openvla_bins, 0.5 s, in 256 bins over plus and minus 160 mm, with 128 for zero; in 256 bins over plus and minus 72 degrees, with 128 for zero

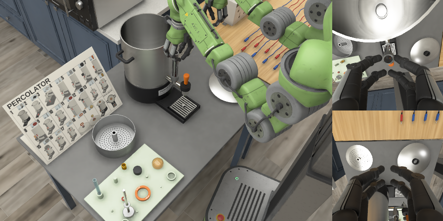R 209 -397 1516, -1 59 81, 75 54 -39, 12, tips 19 -14 146, 18 14 147, -18 14 147, -18 -14 146. L 47 -211 1317, -1 59 80, 82 -46 35, 26, tips 19 22 146, 18 -20 147, -18 -9 143, -18 9 143. Base. Camera 1256, 1 -59 -81

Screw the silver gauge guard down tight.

128 128 128 128 128 128 24 128 128 128 128 128 128 128 128 128 128 128 128 130 126 130 129 112 106 14 128 123 127 128 135 126 128 127 129 128 129 129 128 128 128
